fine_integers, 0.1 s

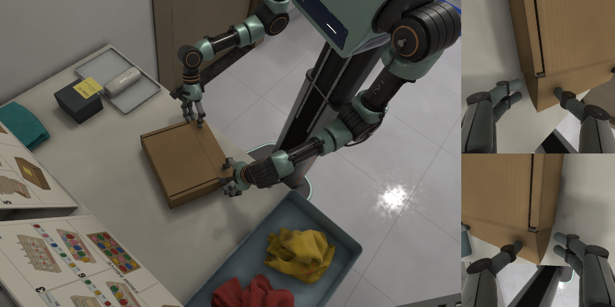R 388 -130 61, 12 49 -87, 12 -87 -47, 49, tips 0 -34 146, 12 33 147, -12 33 147. L 394 126 62, 14 -46 -88, -22 -88 42, 50, tips 0 34 146, 12 -33 146, -12 -34 147. Base. Camera 738 513 1080, -34 -39 -86, -87 48 12
38843,-13020,6101,-26294,-1189,-1977,4938,0,-3377,14579,1151,3282,14661,-1152,3260,14685,39430,12633,6159,26547,-2564,2558,5009,0,3378,14551,1152,-3317,14615,-1151,-3364,14652,0,0,0

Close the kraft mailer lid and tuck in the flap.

39151,-13051,6313,-27149,-2743,-4462,4886,0,-3271,14580,1152,3376,14661,-1151,3357,14686,39828,12690,6499,26989,-4312,5440,4956,0,3211,14546,1151,-3371,14618,-1151,-3420,14655,-8,-11,-2
